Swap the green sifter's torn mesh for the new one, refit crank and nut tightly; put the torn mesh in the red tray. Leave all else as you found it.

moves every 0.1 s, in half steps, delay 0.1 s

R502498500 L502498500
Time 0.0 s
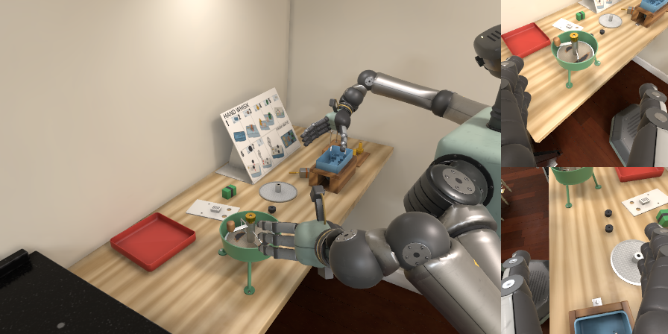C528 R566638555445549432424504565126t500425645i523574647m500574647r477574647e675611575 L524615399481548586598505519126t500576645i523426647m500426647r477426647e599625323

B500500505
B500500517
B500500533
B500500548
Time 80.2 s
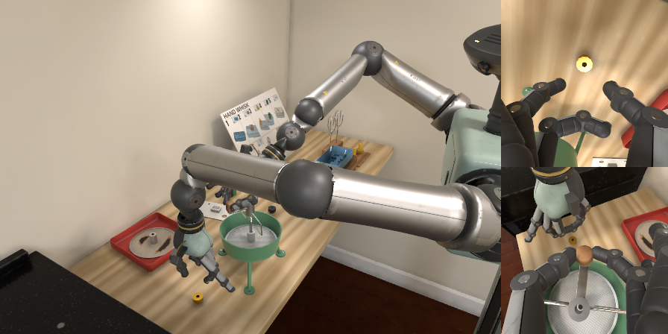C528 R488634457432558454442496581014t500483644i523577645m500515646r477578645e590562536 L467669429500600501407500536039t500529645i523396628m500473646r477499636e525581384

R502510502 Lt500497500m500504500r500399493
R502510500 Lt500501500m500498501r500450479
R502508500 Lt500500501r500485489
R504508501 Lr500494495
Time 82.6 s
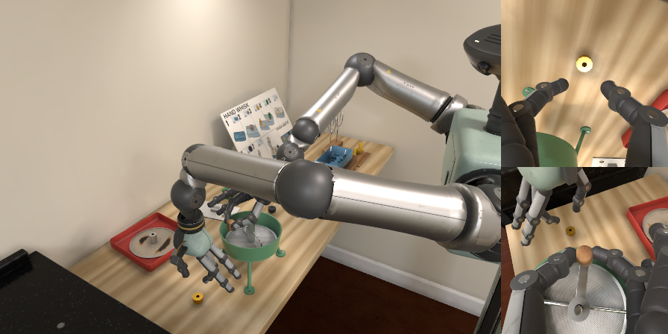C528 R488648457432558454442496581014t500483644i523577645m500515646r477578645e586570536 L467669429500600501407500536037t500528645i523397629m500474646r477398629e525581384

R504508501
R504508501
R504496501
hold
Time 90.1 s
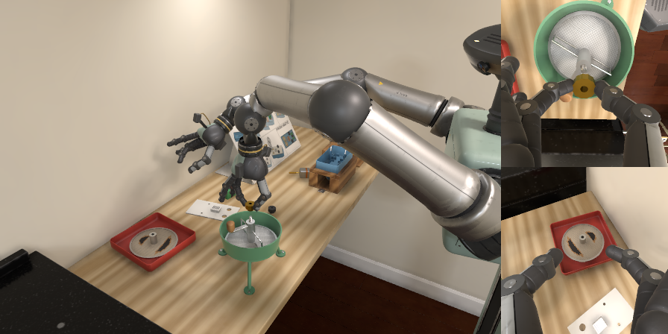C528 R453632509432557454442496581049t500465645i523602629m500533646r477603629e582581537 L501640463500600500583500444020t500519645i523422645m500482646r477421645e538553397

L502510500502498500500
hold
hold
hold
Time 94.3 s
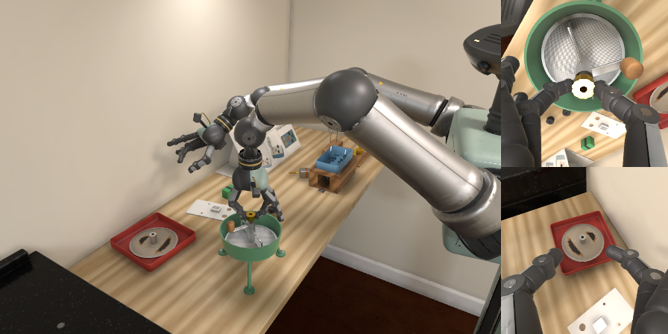C528 R453631509432557454442496581049t500465645i523602629m500533646r477603629e582581537 L501648463500600500400500502019t500518644i523422645m500481646r477423645e541549400

L502500498498614500500e499504508
L502498498500614500500e499504506
L502500498500614500500e499502506
L502500498500614500500e499504506
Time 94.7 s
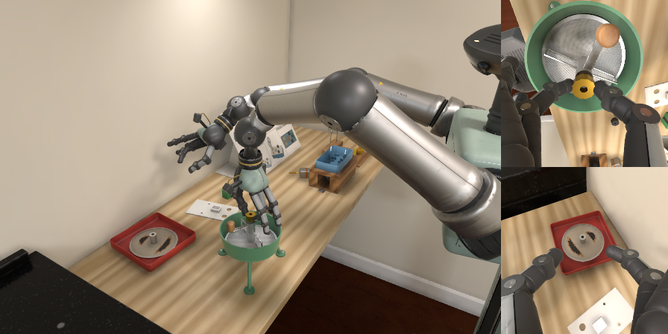C528 R453632509432557454442496581049t500465645i523602629m500533646r477603629e582581537 L501648463500600500435500576019t500518644i523422645m500481646r477423645e541549400

L502500498498612500500e494508503
L502500498498612500500
L501500496500614500500e501500504
L503498495500614500500e498504500
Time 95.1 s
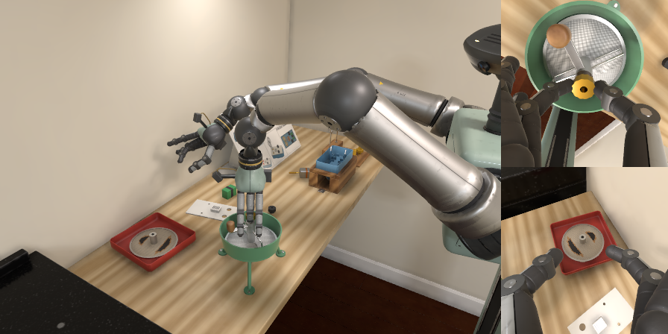C528 R453631509432557454442496581049t500465645i523602629m500533646r477603629e582581537 L501648463500600499514501599019t500519644i523422645m500482646r477423645e541549401

L501500496500614500500e499502504
L501500496500604500500
L501498496500562500500
L502498498500522500500
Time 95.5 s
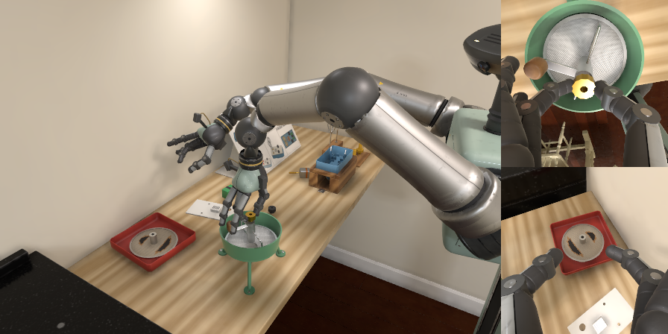C528 R453631509432557454442496581049t500465645i523602629m500533646r477603629e582581537 L501648463500600500582500558019t500519644i523422645m500482646r477423645e542548400

hold
hold
L502500498500498500500t500482492m500528487
Lt500495498m500509497e490514500
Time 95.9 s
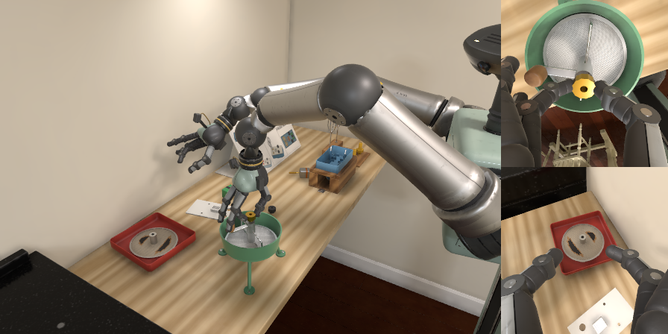C528 R453632509432557454442496581049t500465645i523602629m500533646r477603629e582581537 L501648463500600500587500550019t500519644i523422645m500482646r477423645e543547401

L502498498500496500500t500501500m500500501
L502498498500494500500m500499500e488516498
L502498498500488500500m500499500e483522497
L502498498500476500500t500500499e481526495
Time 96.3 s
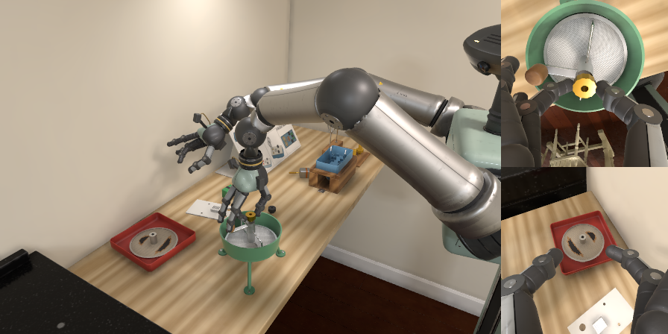C528 R453631509432557454442496581049t500465645i523602629m500533646r477603629e582581537 L501647463500600500585500553024t500521645i523422645m500480647r477423645e540550399

L502498498500452500500t500502500m500497500
L502498500500428500500t500505500i500491495m500495500r500491495
L500498500500406500500t500505500i500483491m500496500r500484491
L500498500500392502500i500483490r500483491
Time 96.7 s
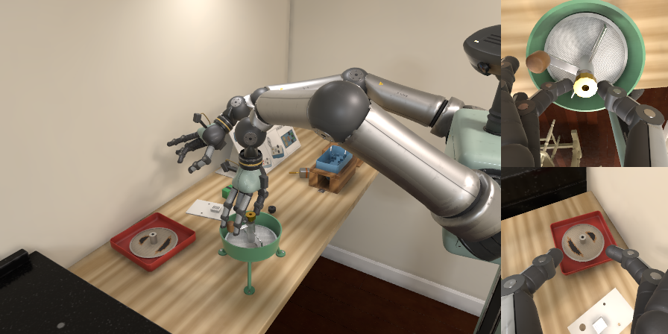C528 R453631509432557454442496581049t500465645i523602629m500533646r477603629e582581537 L501647462500600500562500578028t500524645i523421644m500478647r477421644e538554398

L502500500502388502500t500502500i500487491r500488492e488518500
L502498500502386500500t500499500i500491493r500490492
L504498499500384500500t500499500i500493494r500495496
L502498500500384500500i500495496r500492493e493512507
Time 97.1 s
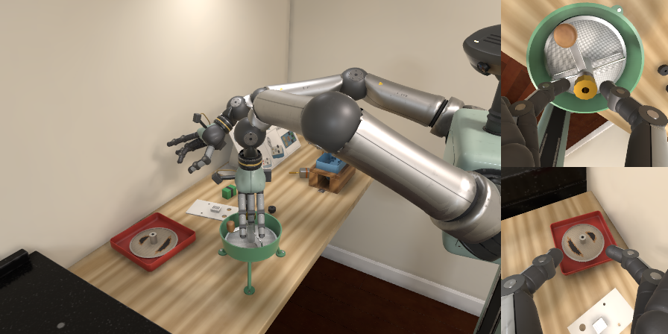C528 R453632508432557454442496581049t500465645i523602629m500533646r477603629e582581537 L501647463500600500484500599034t500527645i523403633m500476647r477405635e535558396

L502500500500384500500e499502506
L502498500500384502500r500496496e501498506
L504498497500384502500r500497497e499502506
L502498498502384500500r500497497e501500506
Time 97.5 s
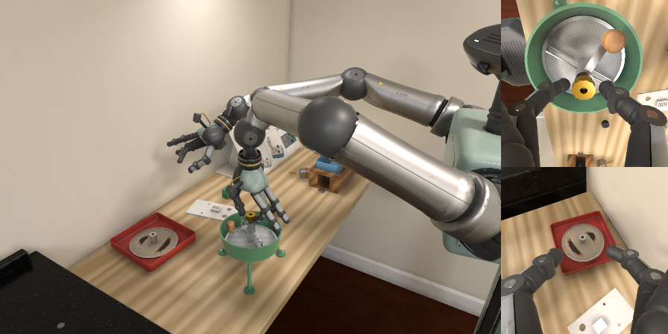C528 R453631509432557454442496581049t500465645i523602629m500533646r477603629e582581537 L501648463500600500414500550033t500526645i523398629m500476647r477400631e534559396

L502498498502386500500r500497498
L504498499500386500500e499504506
L504500499500384500500r500497497e499502508
L504498499500384502500e501500506
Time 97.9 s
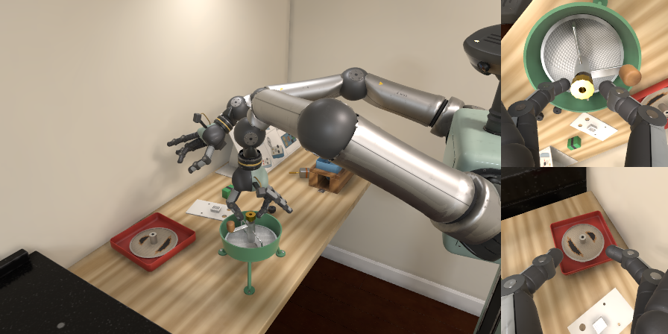C528 R453632509432557454442496581049t500465645i523602629m500533646r477603629e582581537 L501648462500600500406500467033t500526645i523398629m500476647r477399631e534559396

L504498497500384502500r500499499e501502504
L502498498502384500500e499502504
L502498500502384500500e497504505
L504498499502384500500e497506507
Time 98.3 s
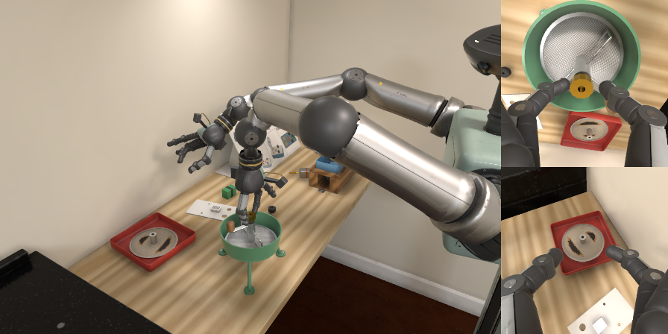C528 R453631509432557454442496581049t500465645i523602629m500533646r477603629e582581537 L501647462500600500465500406033t500526645i523398629m500476647r477397629e534559396

L504498499500384500500e501502506
L504498499500382502500e499504506
L504498501500384502500e499502506
L504500499502392500500e497506505
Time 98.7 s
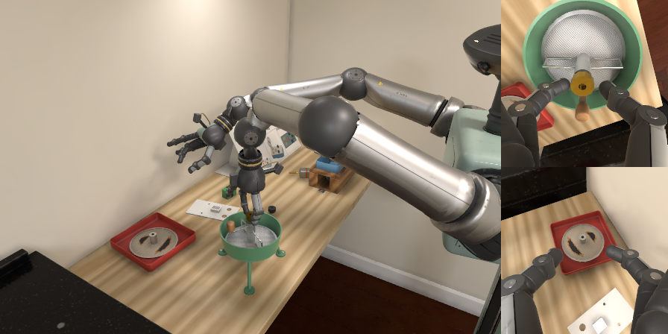C528 R453631509432557454442496581049t500465645i523602629m500533646r477603629e582581537 L501647462500600500550500413033t500526645i523398629m500475647r477397629e534559396

L502498500502432500500
L502498500500476500500
hold
hold
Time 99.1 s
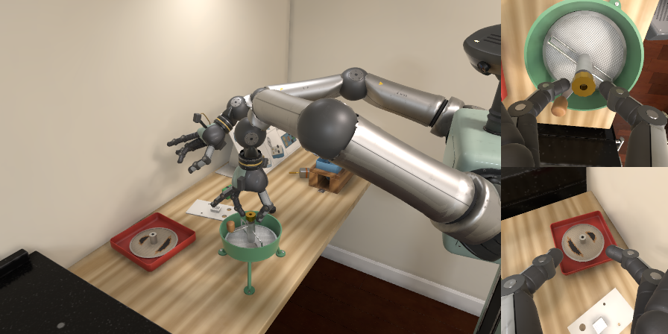C528 R453632509432557454442496581049t500465645i523602629m500533646r477603629e582581537 L501647462500600500587500450033t500526645i523398629m500475647r477397629e534559396

Lt500498500m500502500
Lt500495500m500505500
Lm500505500
Lt500495500m500505500
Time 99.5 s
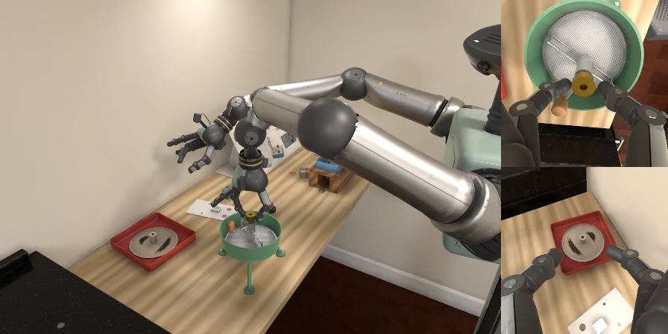C528 R453632509432557454442496581049t500465645i523602629m500533646r477603629e582581537 L501647462500600500586500450028t500524645i523398629m500478647r477397629e534559396

Lt500495500m500501500
Lt500495499i500501501m500510497r500502501
Lt500486495i500505504m500524490r500506505
Lt500478490i500506505m500536481r500506505
L504498497500506500500t500477489i500506505m500537480r500506505
